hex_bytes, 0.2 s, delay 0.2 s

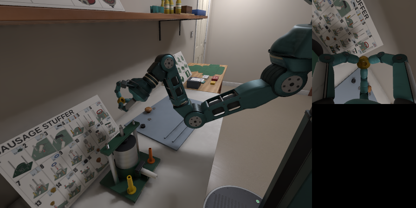R -163 284 566, -81 53 25, 6 -35 94, 26, tips 0 -22 135, 18 10 136, -19 11 135. Base. Camera 1414, -2 47 88, 100 5 0

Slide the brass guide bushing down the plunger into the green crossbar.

81F7047DB8916888DFEC3800800800800800800800800800800800800
